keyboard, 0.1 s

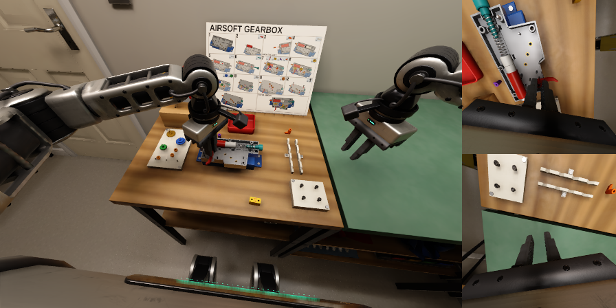R 318 337 274, 0 100 0, -32 0 95, 22. L -57 360 298, 0 100 0, -58 0 -82, 10. Base. Head 6 52. Camera 439, 0 79 62, 100 0 0

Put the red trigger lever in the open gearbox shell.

L> f1 x2
